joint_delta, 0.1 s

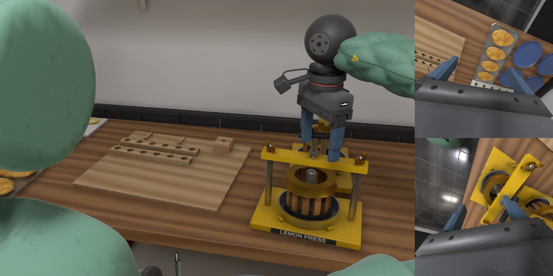R joints 112 71 -91 126 -73 102 -62, 574 -356 221, 0 -1 -100, 87 49 0, 82. L joints 117 61 -92 105 108 -107 46, 697 375 317, 0 0 -100, 0 100 0, 110. Torso joints 551. Camera -158 -247 582, 89 14 -43, 15 -99 -2

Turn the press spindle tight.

R506484485474494494447501 L501500500499501499500500 T499
